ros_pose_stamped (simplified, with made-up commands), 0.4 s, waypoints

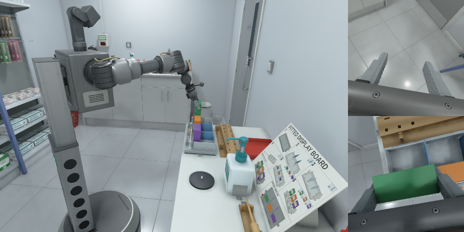R 712 -218 164, 33 -32 -89, -70 -72 0, 89. L 472 550 289, 70 0 -72, 0 -100 0, 65. Base. Camera -214 -1116 607, 57 73 -38, 79 -62 1
right_pose: {position: {x: 0.7120, y: -0.2183, z: 0.1641}, orientation: {x: 0.900, y: -0.366, z: 0.220, w: 0.089}}
right_gripper: {position: 0.0891}
left_pose: {position: {x: 0.4722, y: 0.5496, z: 0.2888}, orientation: {x: -0.927, y: 0.000, z: -0.375, w: 0.002}}
left_gripper: {position: 0.0651}
base: {forward: 0.0000, left: 0.0000, turn_left: 0.000}

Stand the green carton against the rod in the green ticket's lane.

right_pose: {position: {x: 0.7116, y: -0.2187, z: 0.1240}, orientation: {x: 0.899, y: -0.369, z: 0.218, w: 0.090}}
right_gripper: {position: 0.0868}
left_pose: {position: {x: 0.4721, y: 0.5494, z: 0.2889}, orientation: {x: -0.927, y: 0.000, z: -0.375, w: 0.002}}
